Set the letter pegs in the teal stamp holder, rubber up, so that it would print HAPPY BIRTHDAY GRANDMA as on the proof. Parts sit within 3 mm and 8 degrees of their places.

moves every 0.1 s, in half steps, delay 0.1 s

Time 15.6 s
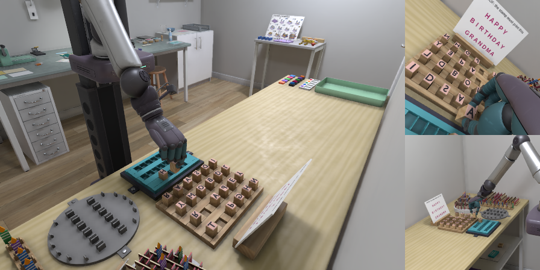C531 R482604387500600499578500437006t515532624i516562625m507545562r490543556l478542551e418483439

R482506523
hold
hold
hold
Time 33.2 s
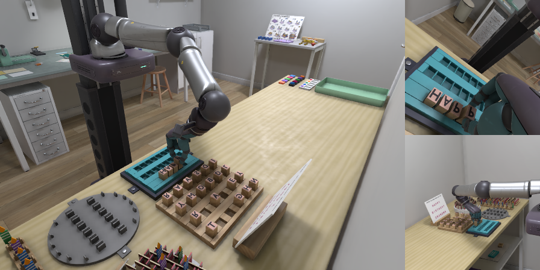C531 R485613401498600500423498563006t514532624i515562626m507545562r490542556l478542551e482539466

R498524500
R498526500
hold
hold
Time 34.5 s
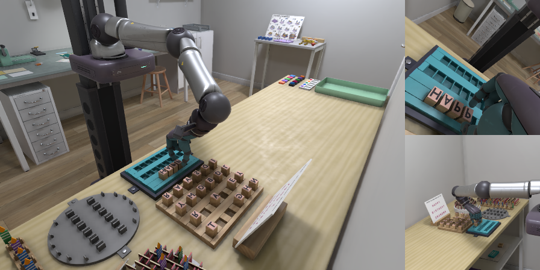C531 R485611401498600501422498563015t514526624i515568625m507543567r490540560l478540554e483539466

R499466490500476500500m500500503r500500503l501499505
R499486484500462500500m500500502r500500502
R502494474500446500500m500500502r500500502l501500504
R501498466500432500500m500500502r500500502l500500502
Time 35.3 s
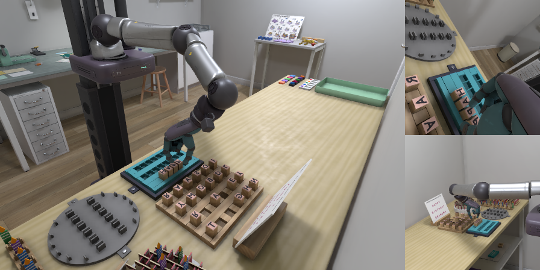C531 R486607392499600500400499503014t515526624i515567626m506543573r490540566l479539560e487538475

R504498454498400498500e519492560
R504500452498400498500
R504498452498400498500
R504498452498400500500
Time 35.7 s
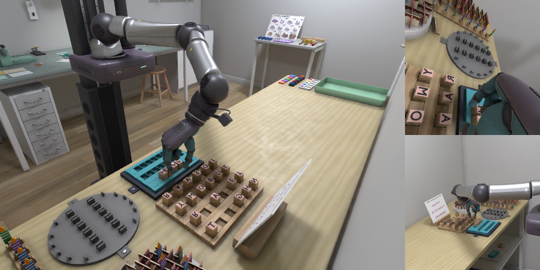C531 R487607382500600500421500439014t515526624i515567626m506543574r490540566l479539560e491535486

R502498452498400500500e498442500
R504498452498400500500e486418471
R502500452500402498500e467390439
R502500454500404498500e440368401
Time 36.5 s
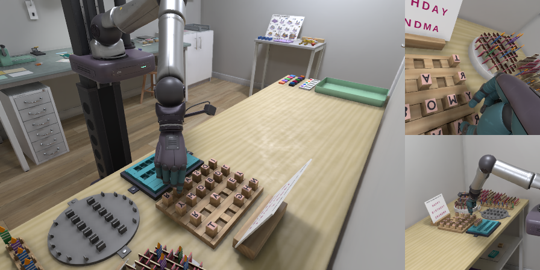C531 R488609368499600501518501402014t515526624i515567626m506543574r490540566l479539560e476504466

R507488456498416496500
R505486458498422496500
R505492464498434496500
R502506472500448496500
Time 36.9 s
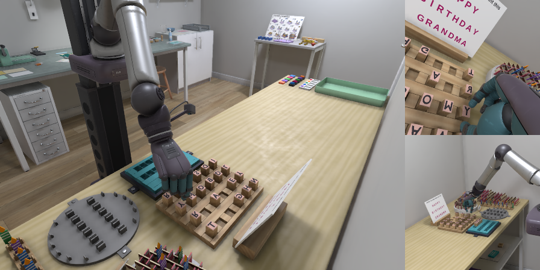C531 R490608360499600500567501425014t515526624i515567626m506543574r490540566l479539560e443497439

R501522482500464498500
R501534490500480498500
R500540498500490498500
R500538500
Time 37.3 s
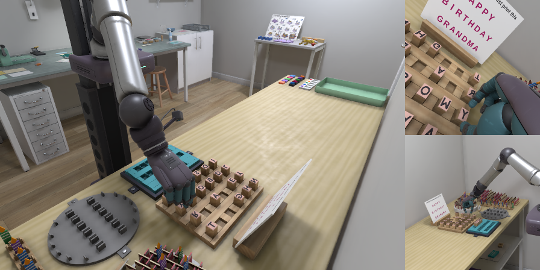C531 R490613357500600500578500438014t515526624i515567626m506543574r490540566l479539560e438504433

R498526502
R500514502
hold
hold
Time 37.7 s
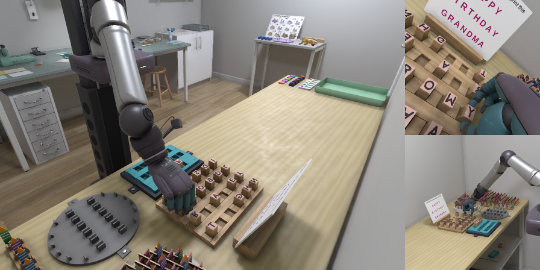C531 R490617357500600500579500438014t515526624i515567626m506543574r490540566l479539560e437507431

hold
Rt500504501i500494500
hold
Rt500505500i501494500
Rt500502499i500498499
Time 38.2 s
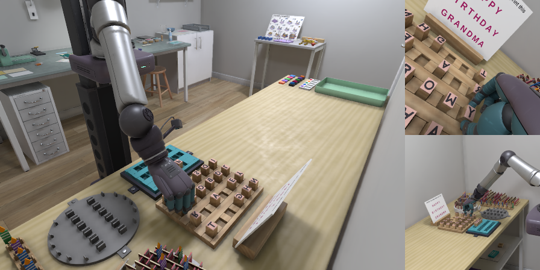C531 R490617357500600500579500438009t515529625i515563626m506543574r490540566l479539560e437507431

Rt501515495i502485495m500500499r500500499l500500499
Rt503530488i505471487m500500497r500500497l501500497
Rt505541480i508461478
R498486502m500500497r500500497l501501497e511494507
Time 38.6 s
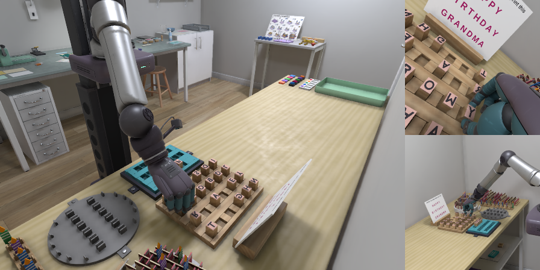C531 R490617357500600500578500438006t515531624i516561625m506543572r490540563l479539557e437507431

R498472502m500500497r500500497l501500497e511484511
R500452502t505538481m500500497r500500497l500500498
R500440504m500500497r500500497l500500498
R499440516
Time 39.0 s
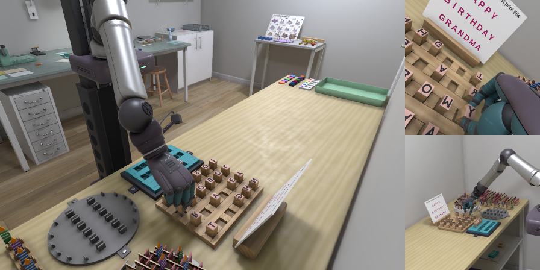C531 R490612357500600500578500438006t515532624i516561625m507543569r490540560l479539555e438504433

R498450532m500500497r500501497l500501498
R495468558
R494484580m500500497l500501498
R492494600
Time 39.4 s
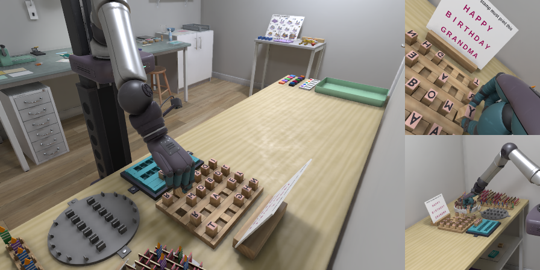C531 R490604363500600500578500438006t515532624i516561625m507544566r490541557l479540552e437495437

R491498610m500501498r499501499l500501499
R493498614
R493500614
R491500612m500501499r500502499l500501500
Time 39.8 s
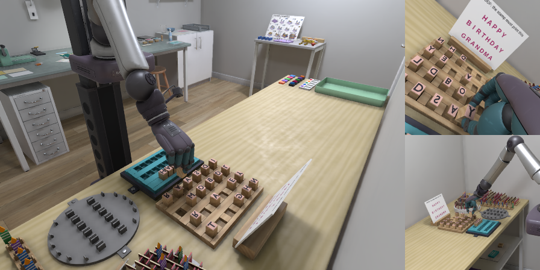C531 R489604382500600500578499438006t515532624i516561625m507545563r490541556l478541551e429485440

R491500610
R493500594
R494504576
R496506548
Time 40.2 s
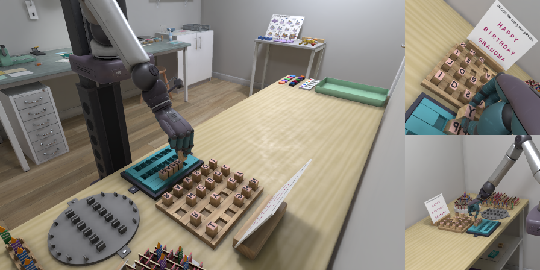C531 R488604400500600500578500438006t515532624i516561625m507545563r490543556l478542551e418482440

R498506526
hold
hold
R498500502
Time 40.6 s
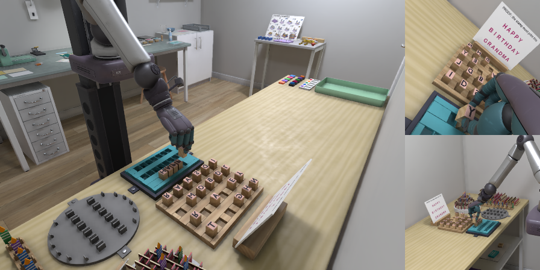C531 R488605404500600500578500438007t515532624i516561625m507545563r490543556l478542551e414483439

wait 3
R500510502500502500500
R500522502498504498500e480534472
R500532500e473546464
R498534500
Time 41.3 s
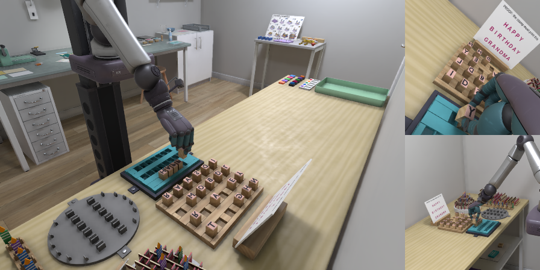C531 R488607405501600500578499437007t515532624i516561625m507545563r490543556l478542551e412487435

R498530500
R500526502
R500524502
R500524502
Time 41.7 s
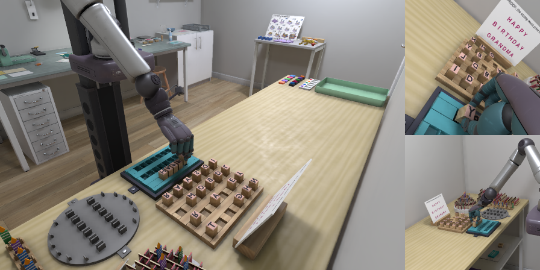C531 R488612404501600499577499437007t515532624i516561625m507545563r490543556l478542551e410492432

R500524502
R498524502
R498518502
R498512502
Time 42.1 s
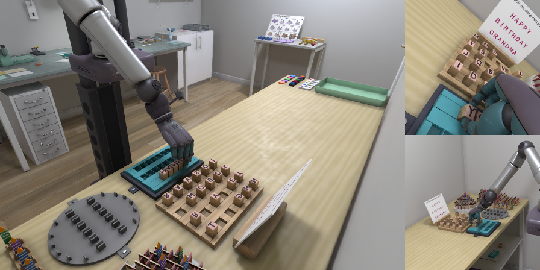C531 R488616404501600499577499437006t515532624i516561625m507545563r490543556l478542551e410496430

R498512502500500500500
hold
hold
R498504502t504530487i505470485
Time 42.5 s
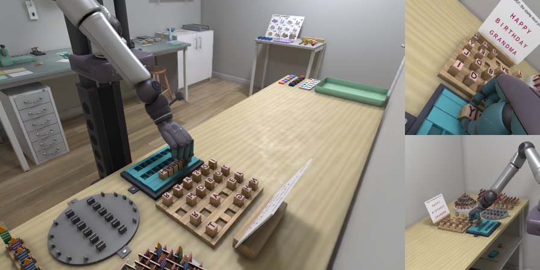C531 R488616404502600499577498437006t515532624i516561625m507545562r490543556l478542551e409497429

R498498502t501511497i501489497
Rt500499500i500501500
R498494502t500497500i500503500
R498484502t500496500i500505500
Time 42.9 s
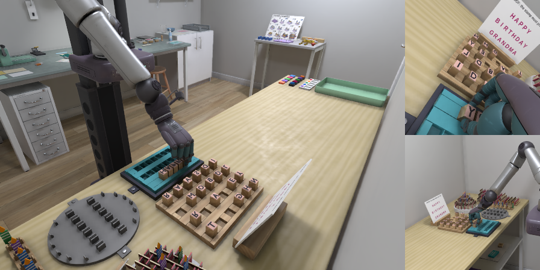C531 R488616404501600499577498437009t516530624i516563626m507545562r490543556l478542551e409496430

R500470500
R504460496t500497500i500501500m500500501r500499501l500500501
R511460489t500499500m500499505r500498504l501498503
R524472474i499500500m500498507r500499503l501497504
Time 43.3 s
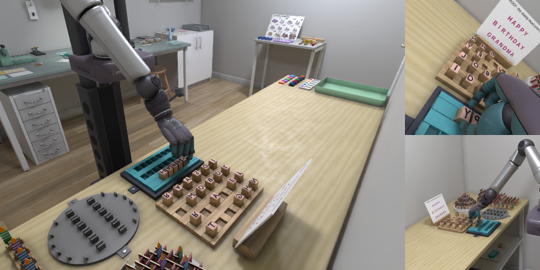C531 R488611404501600499577498437015t516526624i516567626m507545563r490542557l478542552e412490433

R539486459m500498508r500499506l500499504
R553498442502500502500m500500506r500499505l500500503
R562498431m499500504r500500504l500500503
R568496425500498502500r500500502
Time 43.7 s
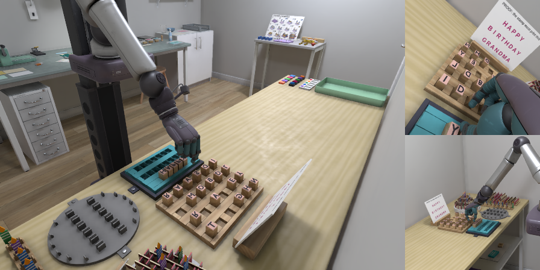C531 R494609398501600500577499437014t515526624i515567626m507543572r490541563l478540556e421488436

R568496429m500500502r500500502
R557502440l501500501e611536537
R544512453e581542522
R524526470r500500501l501500501
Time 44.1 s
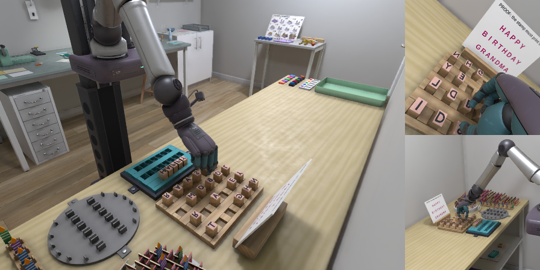C531 R506609384500600500578500438014t515526624i515567626m507543574r490541565l478540558e448492445

R511534485
R502534494l500499501
R500528498
hold
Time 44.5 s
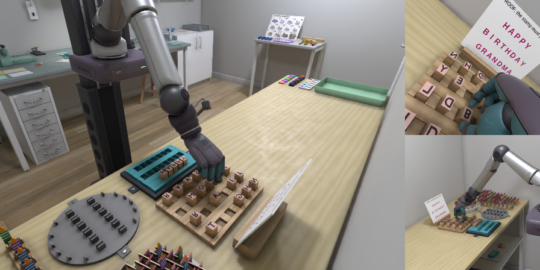C531 R509615381500600500578500437014t515526624i515567626m507543574r490541566l479539559e450498442

R498508502
hold
hold
R498498502
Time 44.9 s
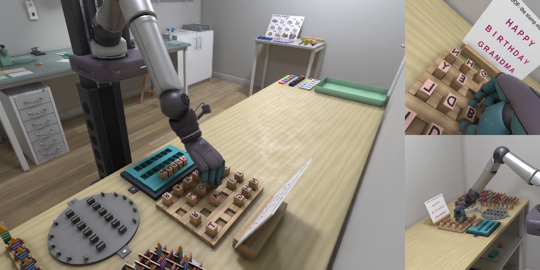C531 R509617381500600500578500437014t516526624i515567626m507543574r490541566l479539560e450498442

Rt499504500i500494500
hold
Rt500504500i501494500
Rt500501500
